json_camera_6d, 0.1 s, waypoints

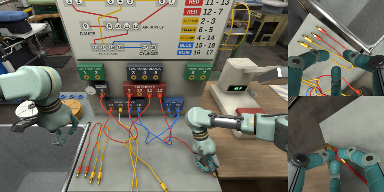R 284 311 608, 31 94 15, -44 0 90, 8, tips 0 -11 145, 11 5 145, -12 5 145. L -287 138 504, -13 72 68, -93 -33 17, 27, tips 0 22 147, 18 -11 146, -18 -10 146. Base. Head 0 40. Camera 1532, 0 -76 -65
{"right": {"position": [0.284, 0.311, 0.608], "rotation": [-0.844, 0.346, -0.411, -0.438, -0.002, 0.899], "gripper": 0.008, "thumb": [0.000, -0.011, 0.145], "index": [0.011, 0.005, 0.145], "middle": [-0.012, 0.005, 0.145]}, "left": {"position": [-0.287, 0.138, 0.504], "rotation": [-0.346, 0.609, -0.714, -0.929, -0.329, 0.170], "gripper": 0.027, "thumb": [0.000, 0.022, 0.147], "index": [0.018, -0.011, 0.146], "middle": [-0.018, -0.010, 0.146]}, "base": [0.000, 0.000, 0.000], "head": [0.002, 0.703]}

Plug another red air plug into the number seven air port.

{"right": {"position": [0.284, 0.301, 0.599], "rotation": [-0.844, 0.346, -0.411, -0.438, -0.003, 0.899], "gripper": 0.000, "thumb": [0.000, -0.010, 0.145], "index": [0.006, 0.004, 0.143], "middle": [-0.007, 0.004, 0.143]}, "left": {"position": [-0.288, 0.138, 0.504], "rotation": [-0.351, 0.610, -0.710, -0.928, -0.330, 0.175], "gripper": 0.027, "thumb": [0.000, 0.023, 0.147], "index": [0.019, -0.011, 0.146], "middle": [-0.019, -0.010, 0.146]}, "base": [0.000, 0.000, 0.000], "head": [0.008, 0.702]}
